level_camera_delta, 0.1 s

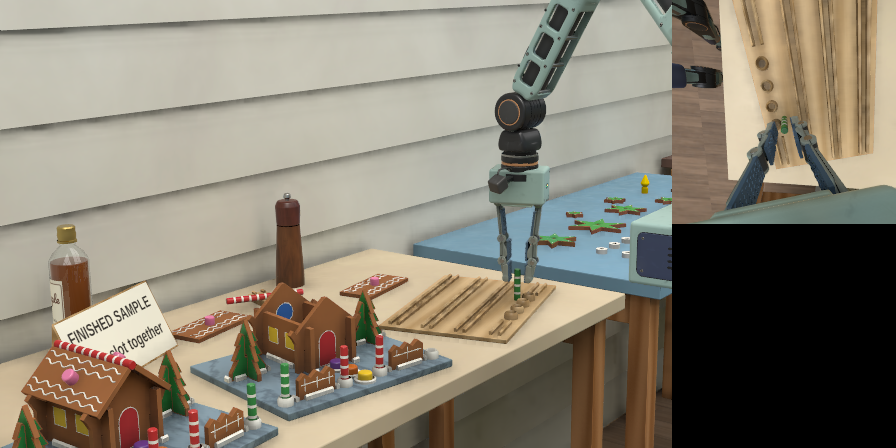R 308 484 1783, 0 100 0, -94 0 35, 25. Base. Camera 549, -1 22 98, 100 3 0

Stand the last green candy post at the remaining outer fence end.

R500500500500500500482 B500500500
